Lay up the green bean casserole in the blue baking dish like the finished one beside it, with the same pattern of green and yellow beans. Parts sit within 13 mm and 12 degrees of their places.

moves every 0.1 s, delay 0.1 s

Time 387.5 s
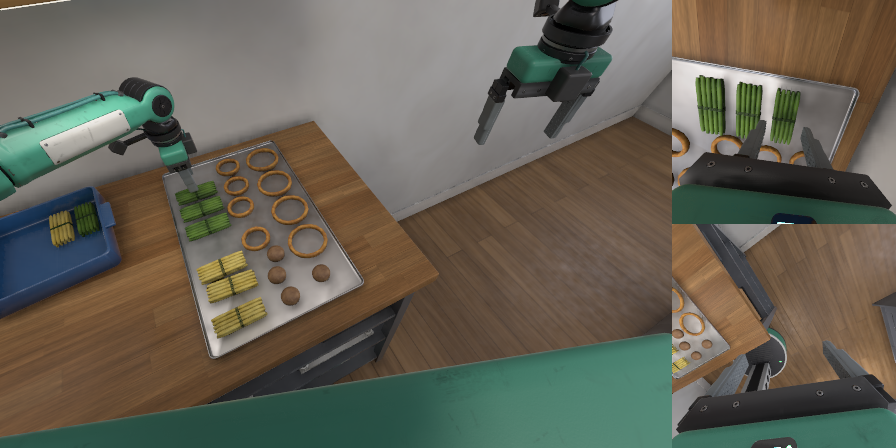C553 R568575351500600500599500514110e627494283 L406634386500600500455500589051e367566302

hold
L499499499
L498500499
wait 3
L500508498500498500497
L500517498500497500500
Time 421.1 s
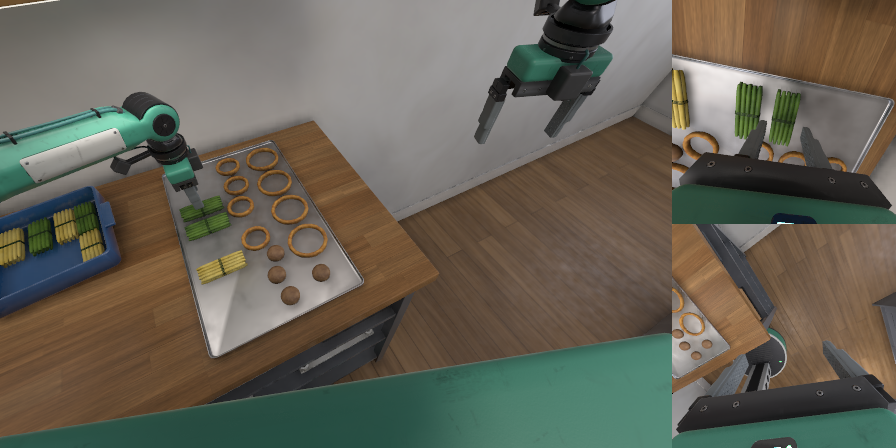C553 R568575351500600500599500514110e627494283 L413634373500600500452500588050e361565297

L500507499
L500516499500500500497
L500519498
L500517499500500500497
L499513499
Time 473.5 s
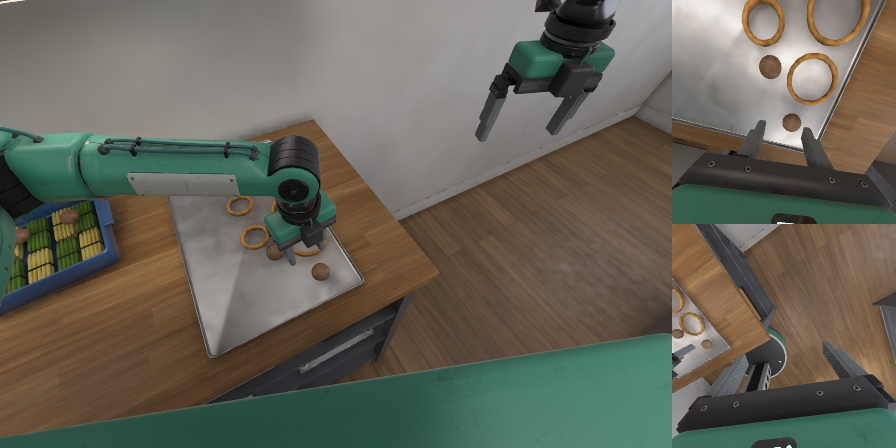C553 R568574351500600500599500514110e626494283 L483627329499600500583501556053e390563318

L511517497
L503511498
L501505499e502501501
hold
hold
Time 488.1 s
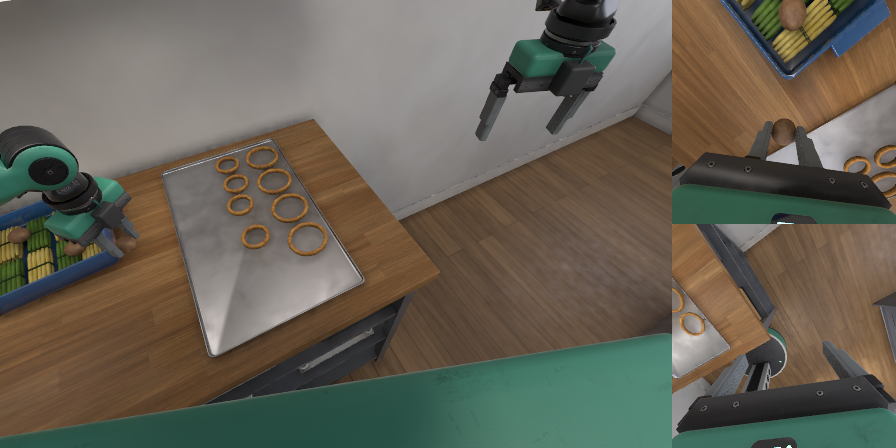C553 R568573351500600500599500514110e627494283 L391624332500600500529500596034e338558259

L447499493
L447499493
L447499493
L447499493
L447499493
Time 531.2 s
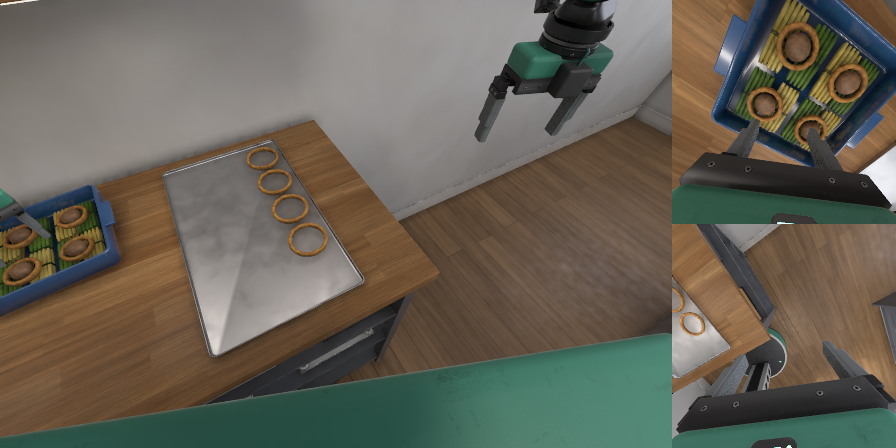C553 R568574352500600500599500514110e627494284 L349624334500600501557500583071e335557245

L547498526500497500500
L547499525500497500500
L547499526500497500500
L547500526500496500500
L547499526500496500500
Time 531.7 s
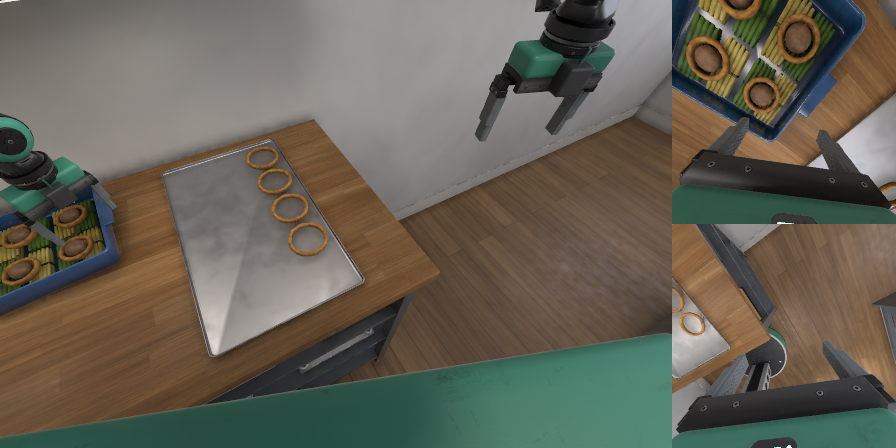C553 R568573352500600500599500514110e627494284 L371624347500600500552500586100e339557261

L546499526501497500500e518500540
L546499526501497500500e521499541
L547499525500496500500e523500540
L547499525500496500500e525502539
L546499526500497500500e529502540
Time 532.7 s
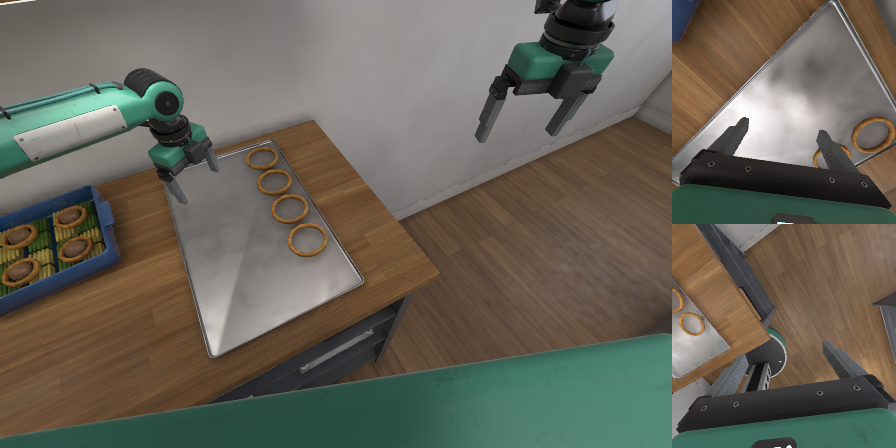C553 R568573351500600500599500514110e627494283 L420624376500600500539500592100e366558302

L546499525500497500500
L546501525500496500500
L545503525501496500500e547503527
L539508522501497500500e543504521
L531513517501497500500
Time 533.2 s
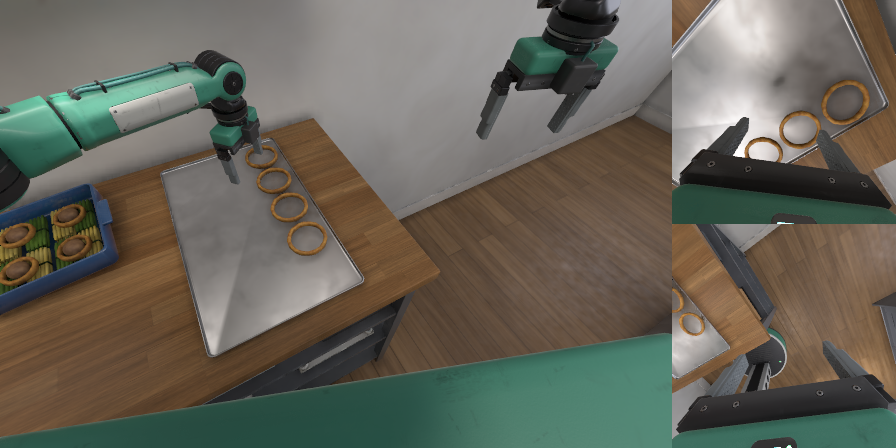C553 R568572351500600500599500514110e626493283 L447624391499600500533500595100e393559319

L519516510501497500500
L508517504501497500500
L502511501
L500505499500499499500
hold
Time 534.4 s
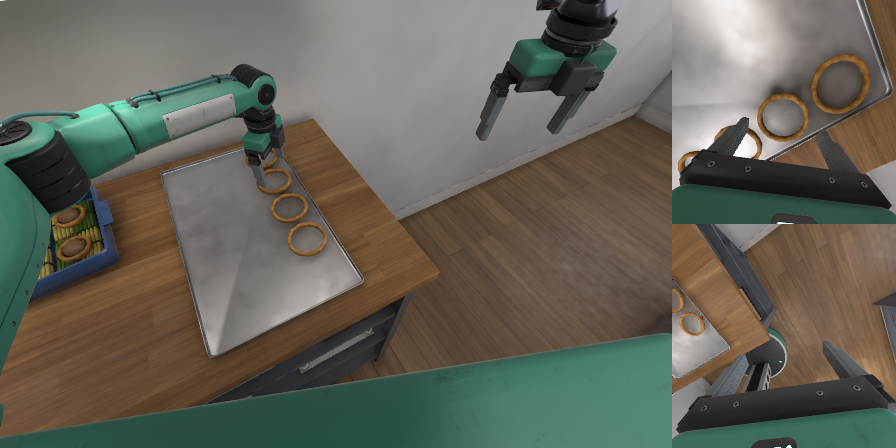C553 R568573351500600500599500514110e626494283 L455633396500600500528500596100e400565322

L498499498
hold
hold
hold
L500508499500497500500
L500517500500495500497
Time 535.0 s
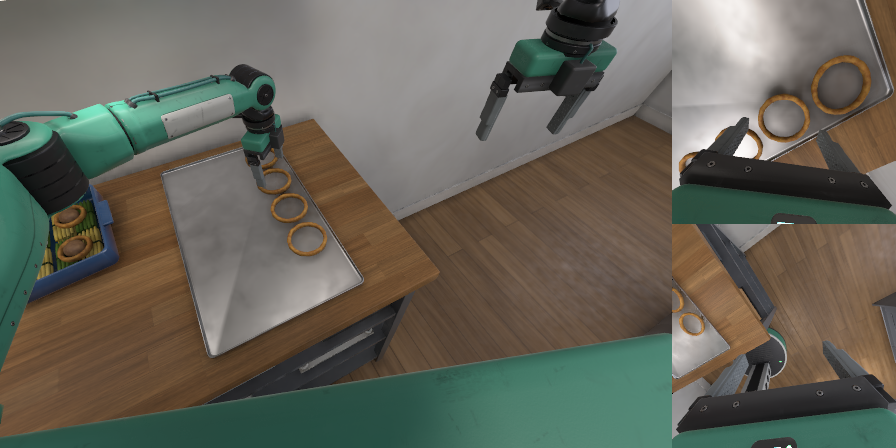C553 R568573351500600500599500514110e626494283 L454633396500600500528500596100e399565322

L500521500500496500500
L499518500501498500497
L500514499
L499508498500500500497
L499504498
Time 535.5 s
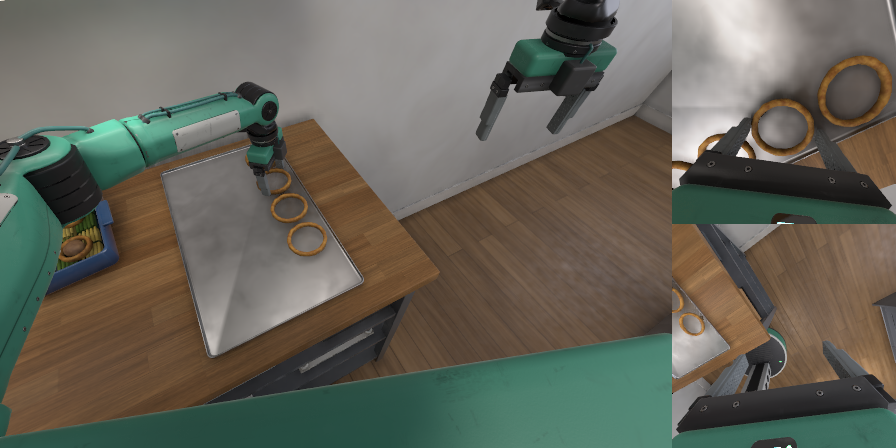C553 R568573351500600500599500514110e626494283 L455642396499600500523500597094e401570322

L499501499500500500497
hold
L499499499500500500497
hold
hold
hold
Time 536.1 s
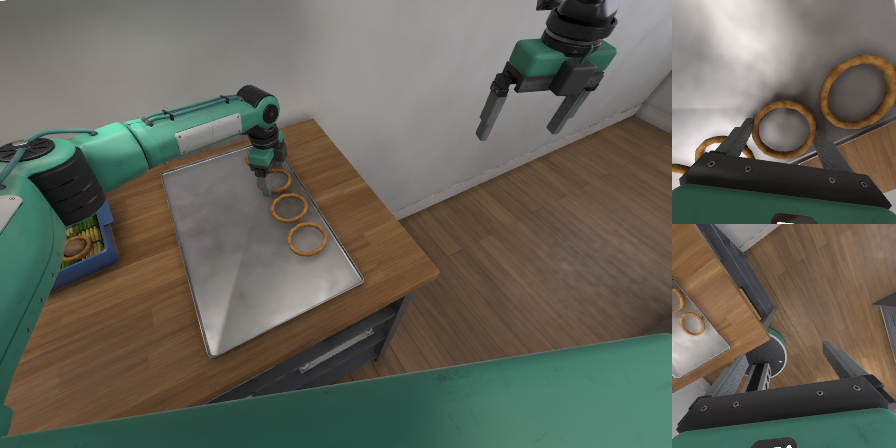C553 R568573351500600500599500514110e626494283 L455643396499600500523500597087e401571322

L499499499500500500497
L499497499500500500496
L499489499501500500508e500492501
L499478498
L495467497
L488462495
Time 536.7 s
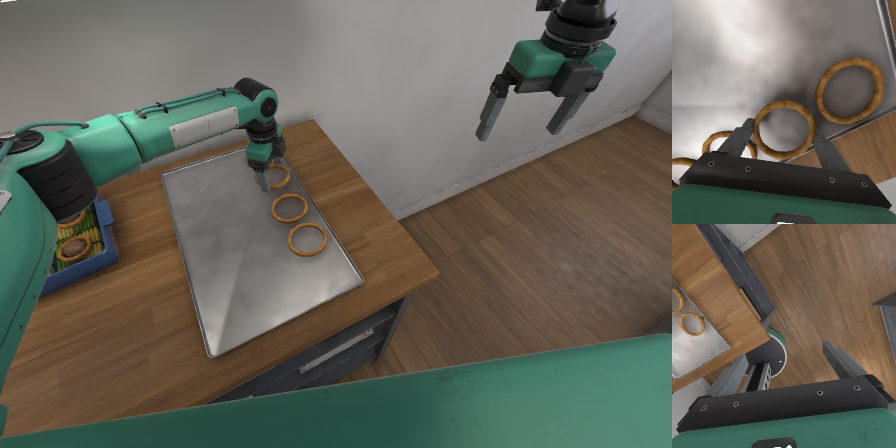C553 R568573351500600500599500514110e626494283 L454638396499600501523499597085e400568322

L473465491
L459473487e466486486
L450484485e461489480
L447492483e463495480
L447497483e464498477
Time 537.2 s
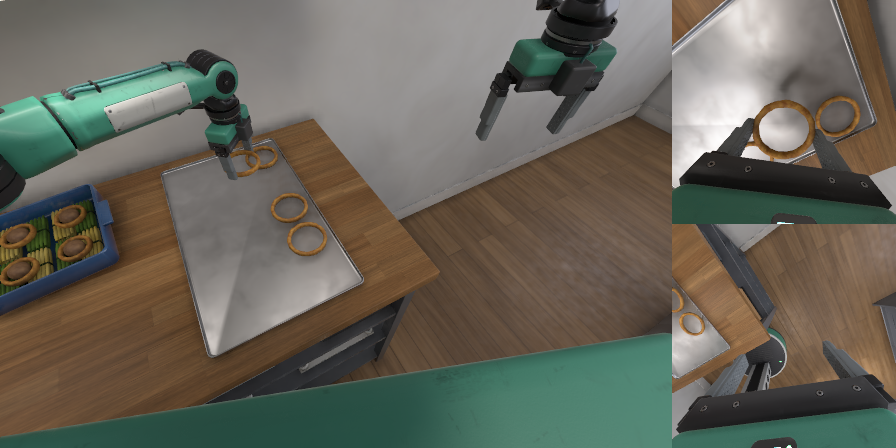C553 R568573351500600500599500514110e626494283 L433623390499600501523499597085e381559313

L447500483e467501477
L447498484e469499476
L447500483e470500474
L447499483e473500475
L447499483e474499473
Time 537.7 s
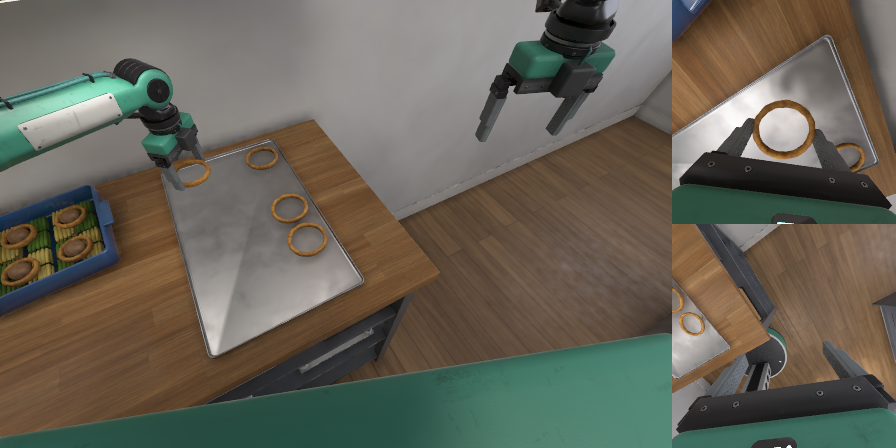C553 R568574351500600500599500514110e627494283 L408624382500600501523499597085e366559302

L446500483e476499473
L447500483
L448498484
L447499484500500500500
L447499483
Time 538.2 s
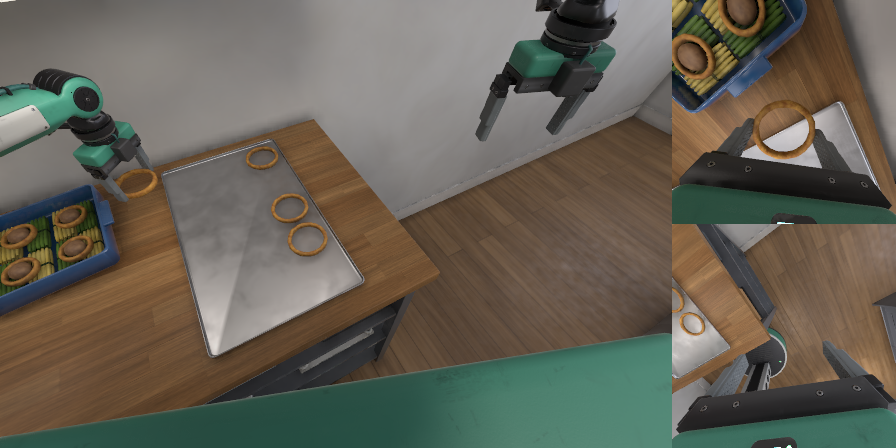C553 R568573351500600500599500514110e627494283 L379624374500600501523499597085e352559286

L447500483e486498477
L448500483e489498481
L449500484e491501483
Re498499503 L454503485e493501486
L461508487e495503490
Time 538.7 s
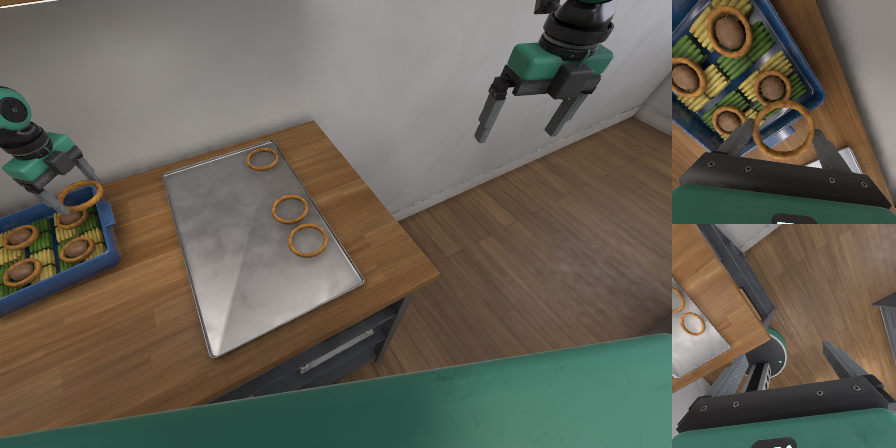C553 R568574351500600500599500514110e627494284 L351626365500600500523500597085e345560274

L473509492e498504496
L485510495
L493509496
L498504498
hold
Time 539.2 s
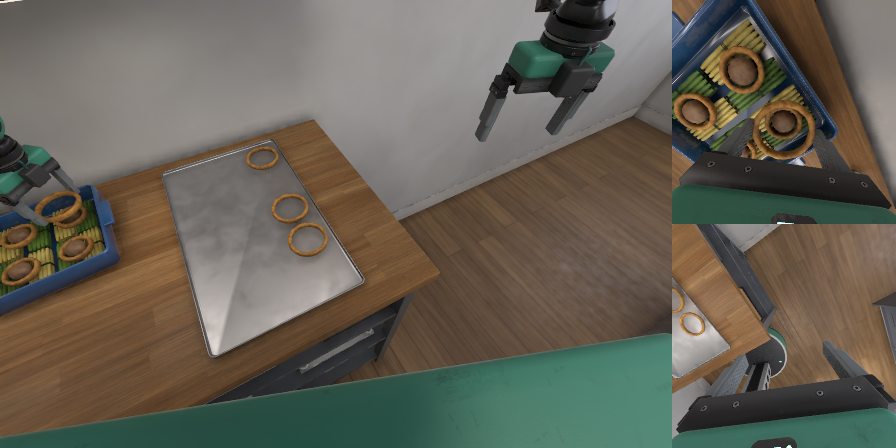C553 R568573351500600500599500514110e627494283 L341630362500600500523500597085e343560270

hold
L501499499
hold
L502499500
L503499500
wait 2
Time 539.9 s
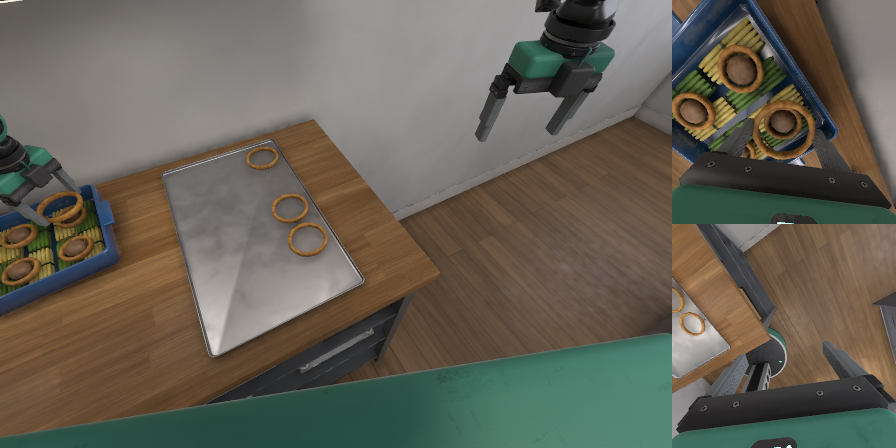C553 R568573351500600500599500514110e627494283 L341630362500600500523500597085e343560270

hold
L501504498
L502511498
L502515498
L501515499
L501512499
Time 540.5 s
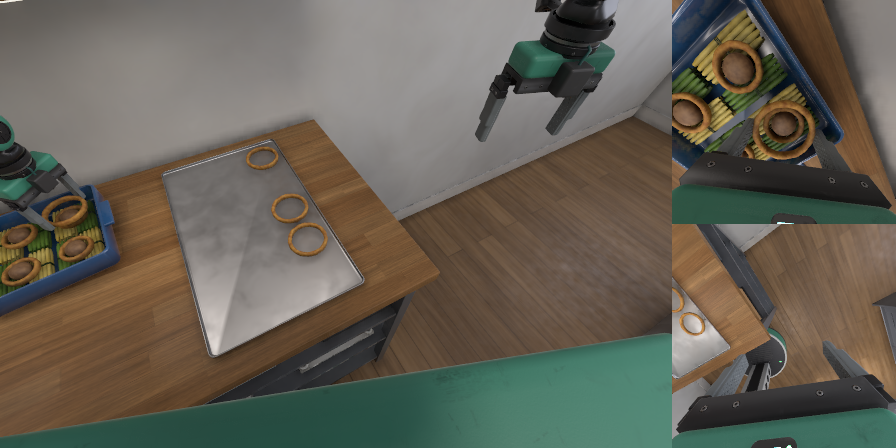C553 R568573351500600500599500514110e627494283 L341634362500600500523500597085e343562270

L501508499500500500511
L501503499
hold
hold
hold
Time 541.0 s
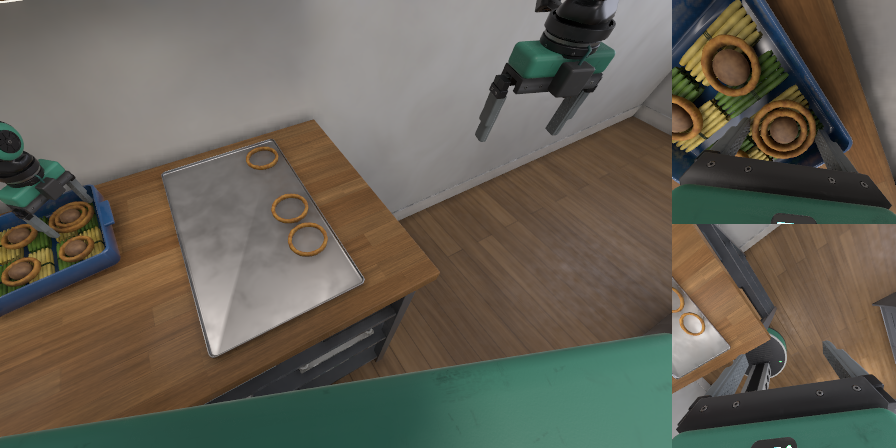C553 R568573351500600500599500514110e627494283 L342639362500600500523500597096e344564271

hold
L500489499
L501478499
L508470500
L517468501499500500507e501488503
L532474502e503490508
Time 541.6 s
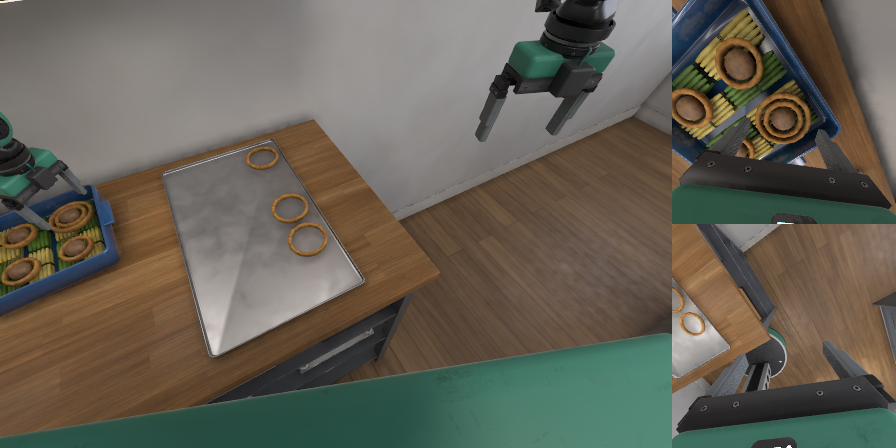C553 R568573351500600500599500514110e627494283 L345628362500600500523500597102e343560270

L546483503e504493509
L553492504e506497512
L554497504e508501516
L553498504e509501517
L553499503500499499500e510502518
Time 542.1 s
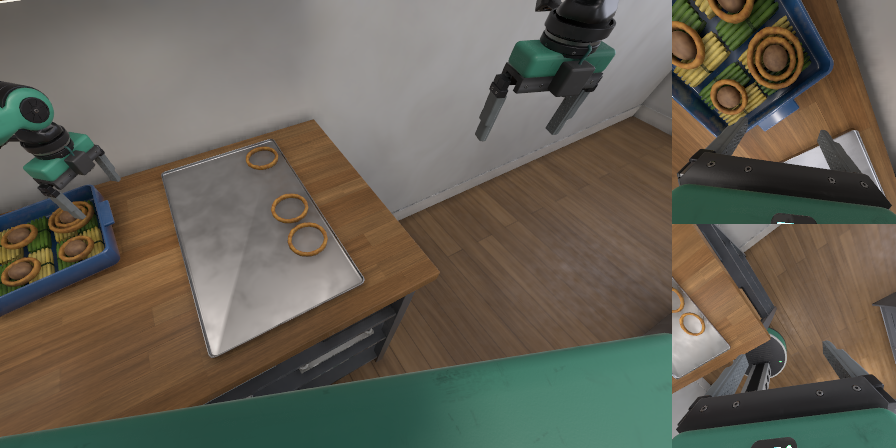C553 R568573351500600500599500514110e627493283 L368624364500600500523501597103e345558274

L553498503e512500521
L554499503e514501523
L553499504e516500525
L553499504
L553499504
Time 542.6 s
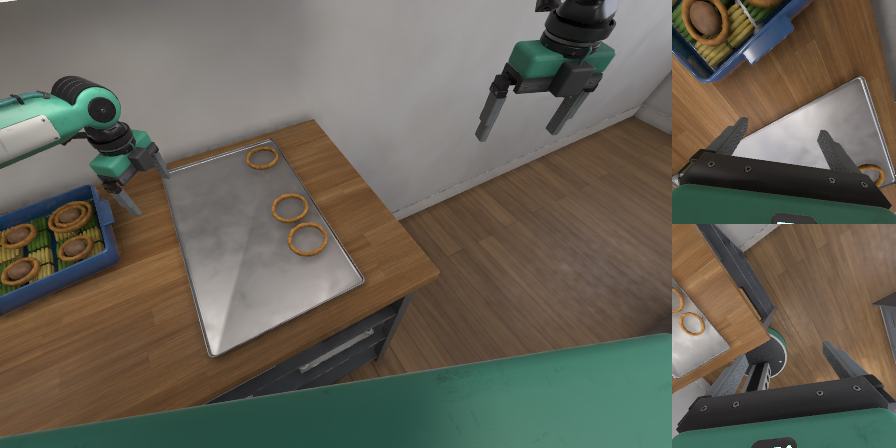C553 R568573351500600500599500514110e627493283 L397623367500600500522500598103e351558285

L553499503
L553499503500499500500
L553499503e525500527
L553499503e527499527
L553499504e530502527
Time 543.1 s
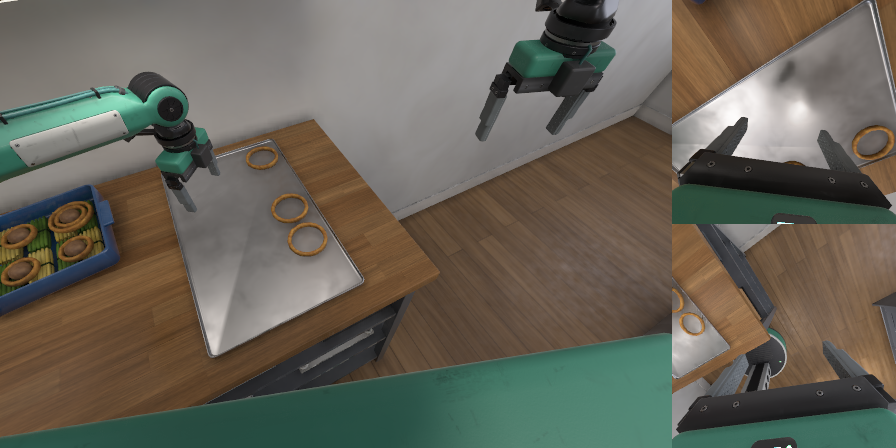C553 R568573351500600500599500514110e626494283 L425624369500600500521501598103e363559299

Re499501503 L552499504e532503527
L552499504e535501527
L552501503e537503526
L552501503e538503524
L544509502500499499500
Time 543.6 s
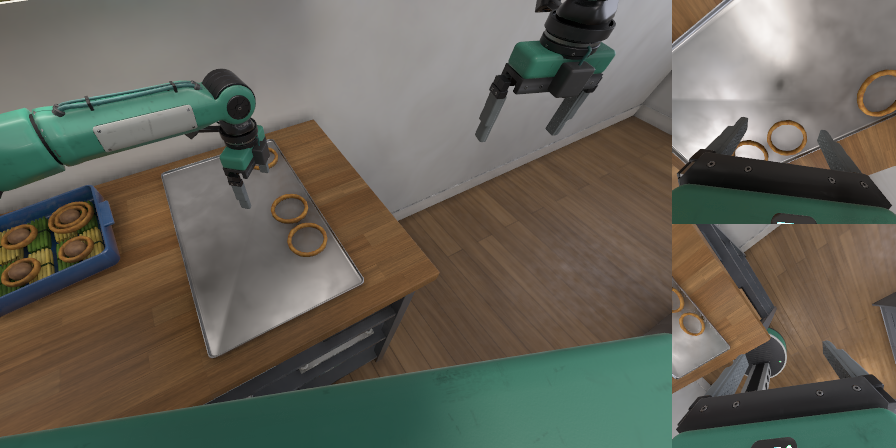C553 R568574351500600500599500514110e626494283 L456624372500600499521501598103e384560315

L535513502
L522516501
L511516499501500500500
L503511499
L500505499
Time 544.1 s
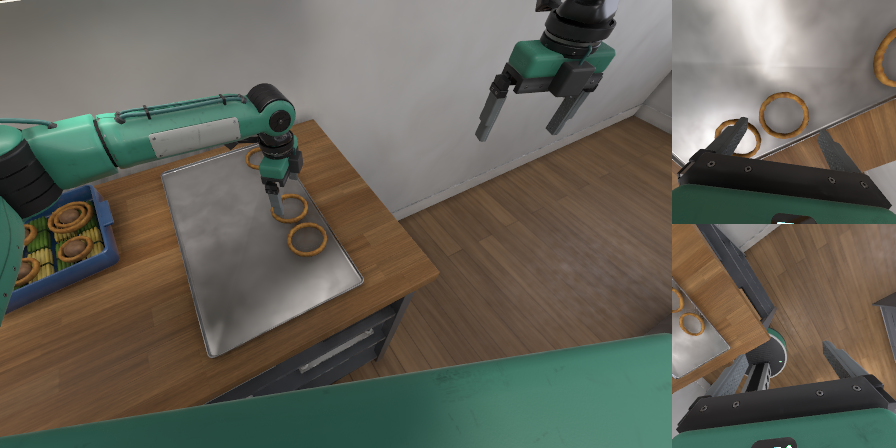C553 R568573351500600500599500514110e626494283 L467631372500600500520500598103e392564319

L499501499
hold
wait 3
L498499499
L497499498
hold
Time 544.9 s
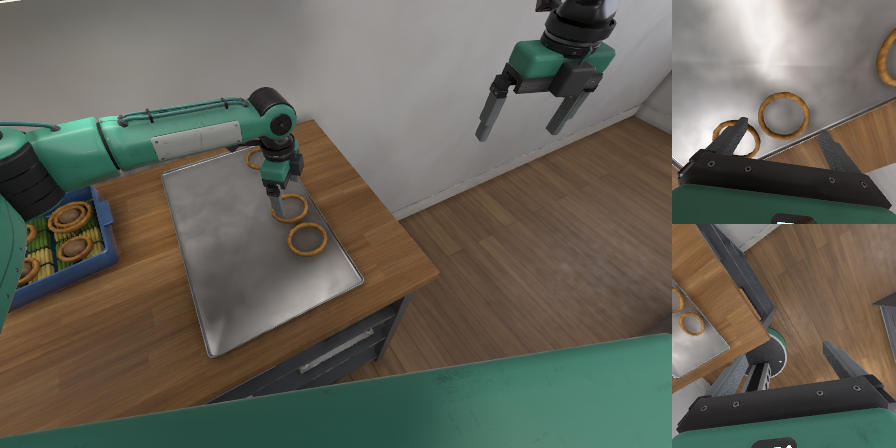C553 R568573351500600500599500514110e626494283 L467632373500600500520500598103e392565319

hold
hold
L500509499500500500497
L500519499
L499522499500500500497e505511501
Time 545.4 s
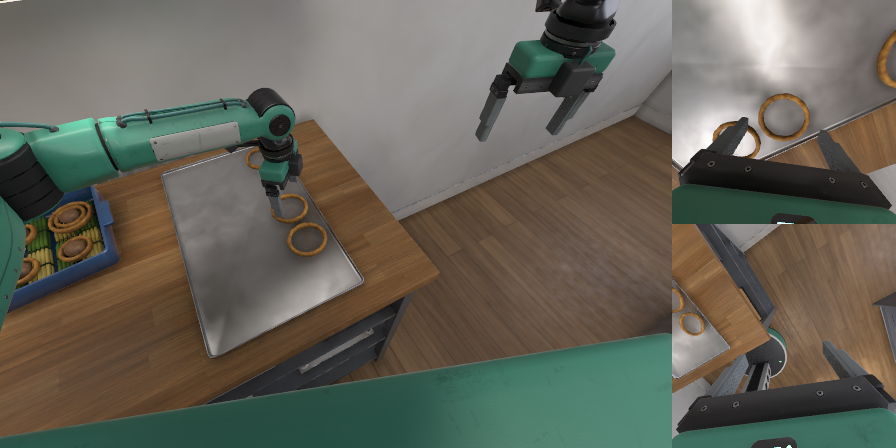C553 R568573351500600500599500514110e626494283 L467634373500600500520500598100e392566319

L499519499e503508500
L499514499501500500497e504507501
L499509499
L499504499500500500497
hold
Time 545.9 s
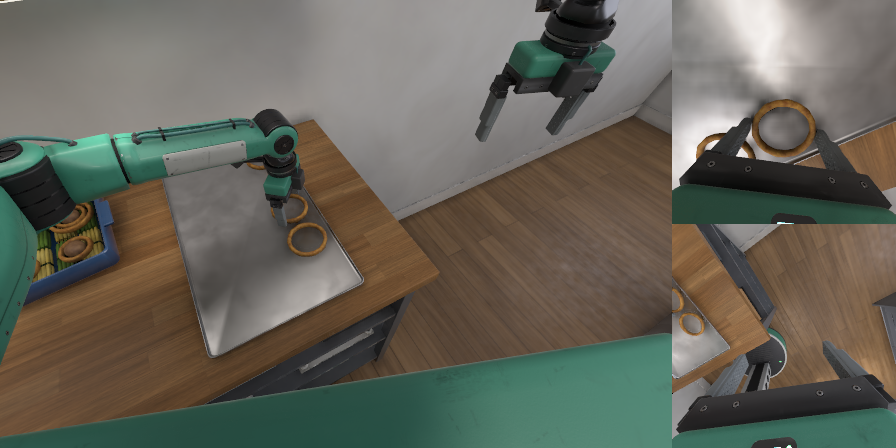C553 R568574351500600500599500514110e626494283 L467643373500600500520500598094e393570319

L500499499500500500497
hold
hold
L499499499500500500497
hold
hold
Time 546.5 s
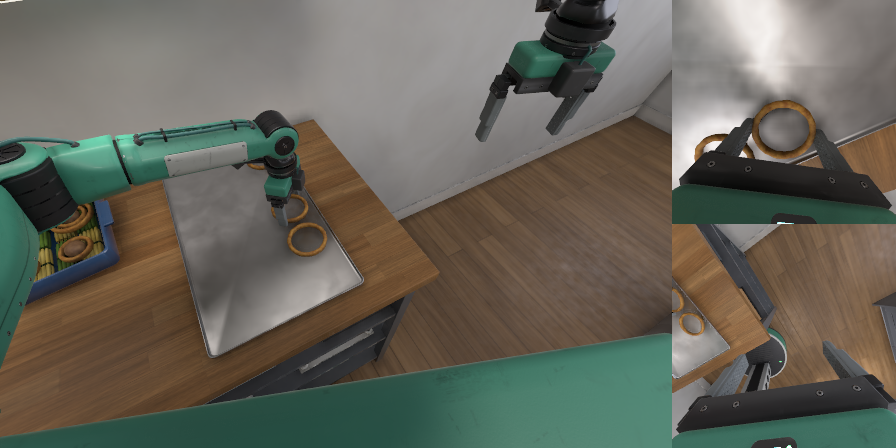C553 R568574351500600500599500514110e626494283 L467644373500600500520500598087e394570319

hold
L499498499
L499489499501500500497
L498478498501500500496
L495468498500500499508
L488464497
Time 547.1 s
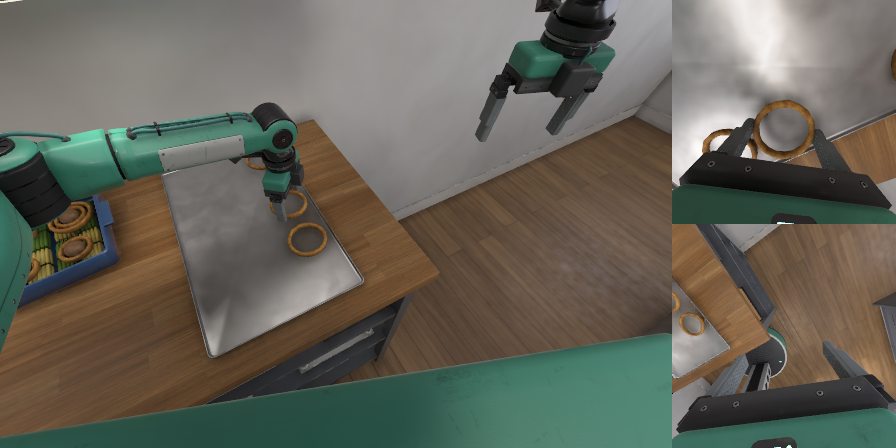C553 R568574351500600500599500514110e626494283 L467638372500600500520500598085e393568319

L474466495500500500500e480481492
L461472492e471482486
L452482491e465489480
L447492490e463495476
Re498499503 L446497490
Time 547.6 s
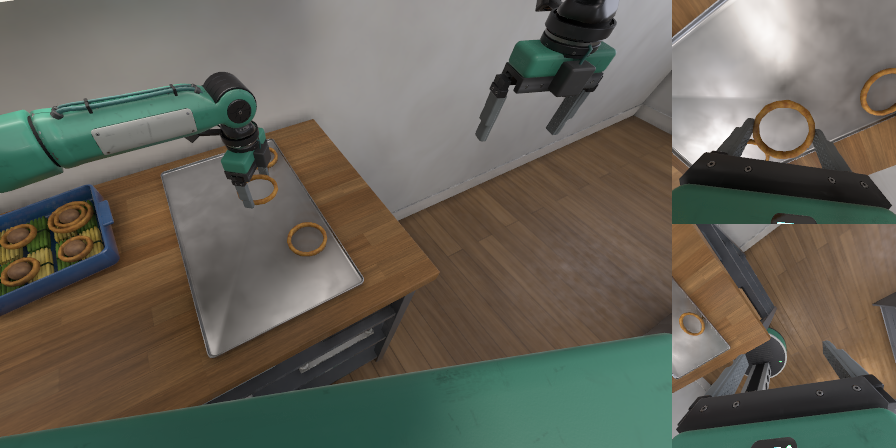C553 R568573351500600500599500514110e626494283 L446623369500600501520499598085e375558309

L447499490
L447499490
L447501489
L447499490
L447499490
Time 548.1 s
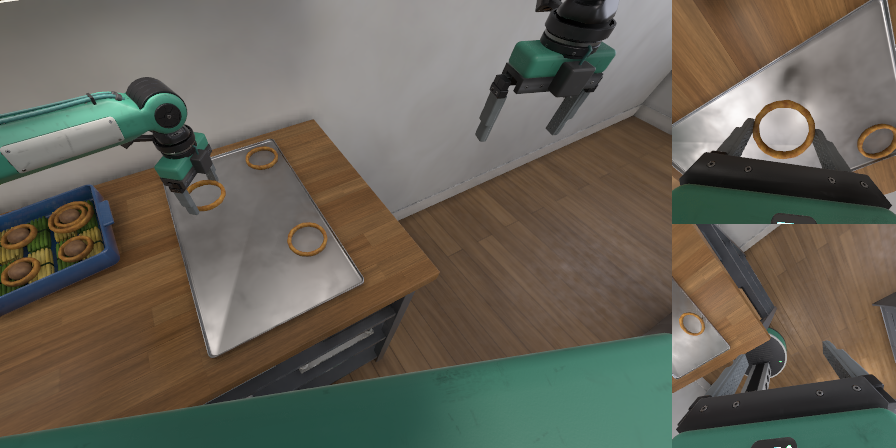C553 R568573351500600500599500514110e627494283 L418624364500600500520500598085e358559293

L447499490
L447499490e480498472
L447500490e482495473
L448499490
L448499490
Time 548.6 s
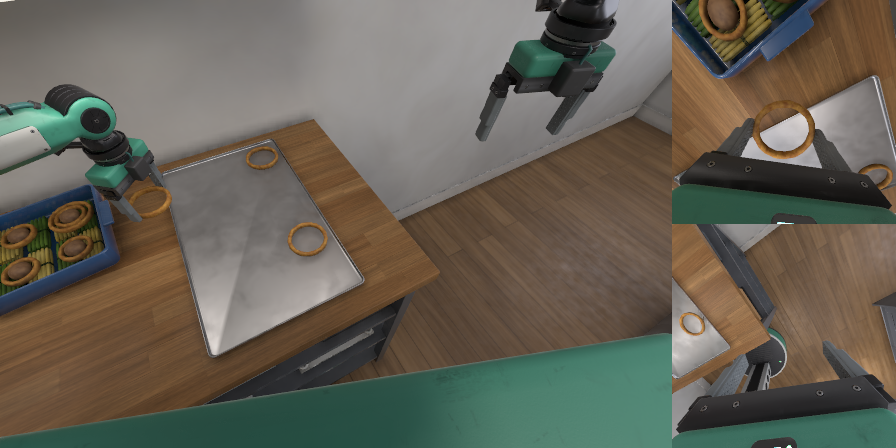C553 R568573351500600500599500514110e627493283 L392624360500600500520500598085e348557280

L447499491
L447500490
L447499490
L448499490e492496481
L448499490
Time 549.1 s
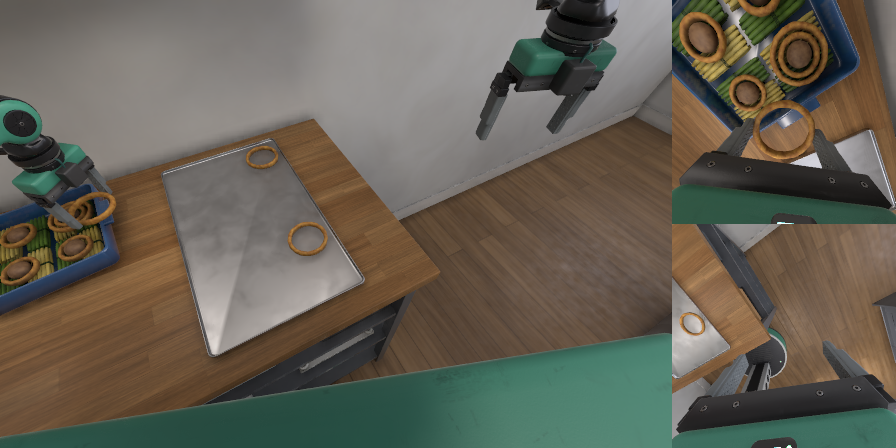C553 R568573351500600500599500514110e627494283 L361624354501600500520500598085e340557264

L448498491
L448499490
L448500490
L449501490
L454503491e499498499
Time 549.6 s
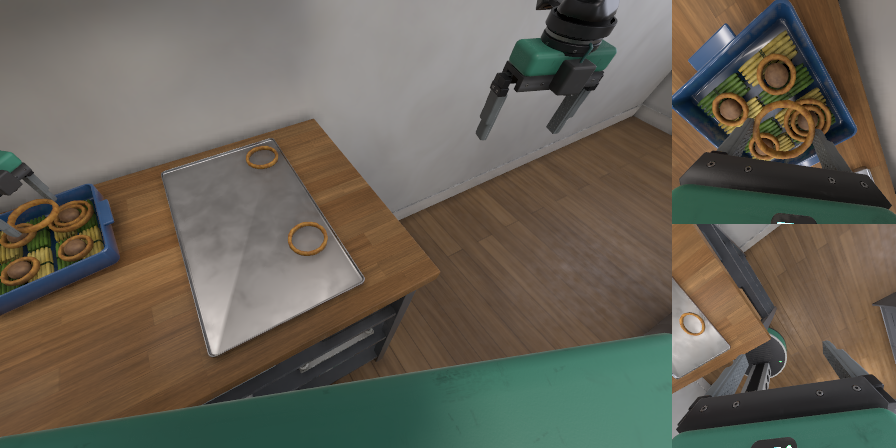C553 R568573351500600500599500514110e627494283 L335624350501600500520500598085e338557258

L462506492e500499502
L475509495
L485511496
L493508498
L498504499
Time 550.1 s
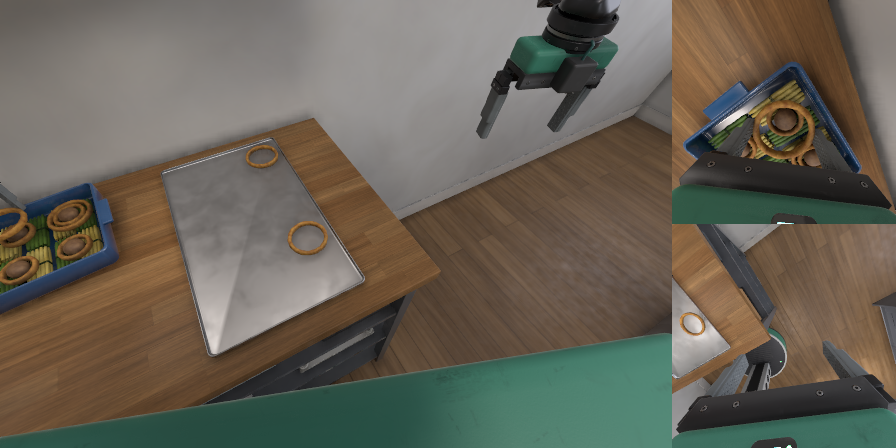C553 R568572351500600500599500514110e627493283 L320628348501600500520500598085e338558257

hold
hold
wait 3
L503498500
hold
hold
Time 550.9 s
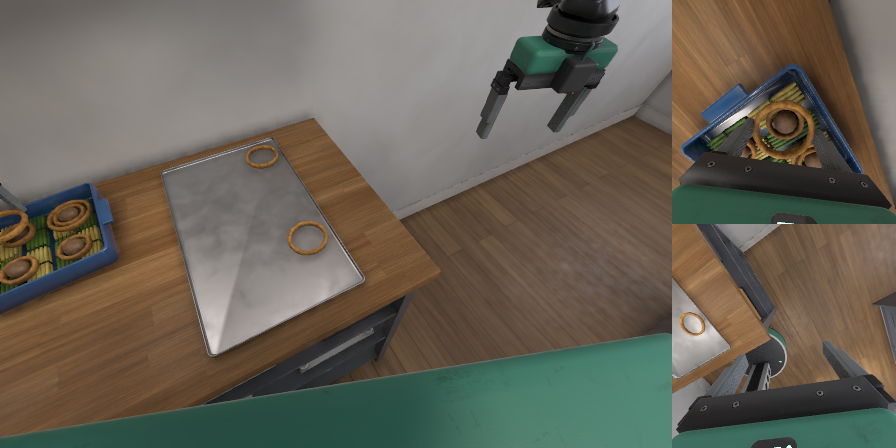C553 R568572351500600500599500514110e627493283 L320629348500600500520500598085e338558258

hold
L501505499
L502511500
L502515500
L501515500
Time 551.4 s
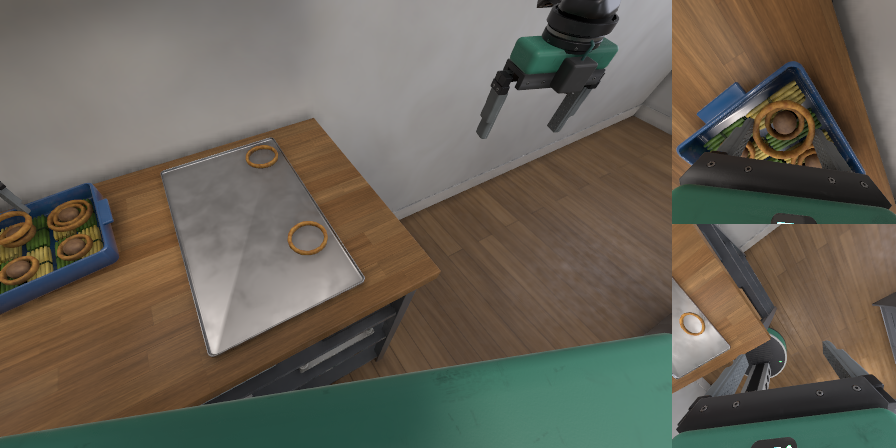C553 R568572351500600500599500514110e627493283 L320631348500600500520500598085e338559258

L501512499
L501508499501500501511
L501503499
L501500499500500500500
hold
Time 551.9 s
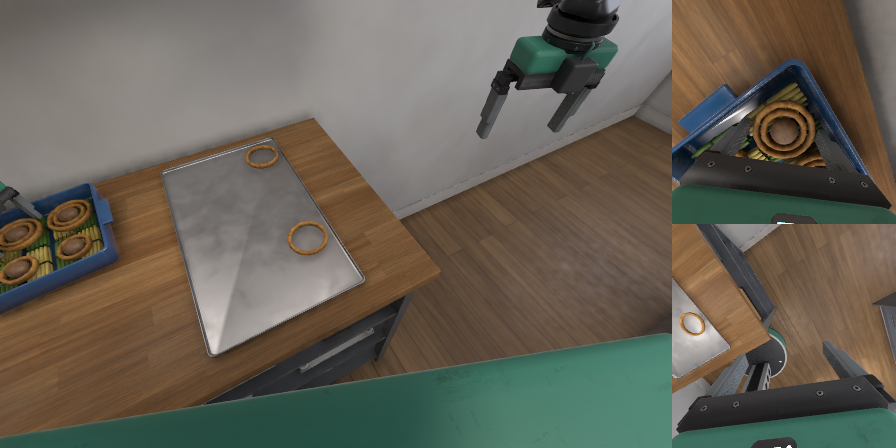C553 R568572351500600500599500514110e627493283 L320637348500600501520499598096e339561259

hold
hold
L501488499
L502477499
L510469499
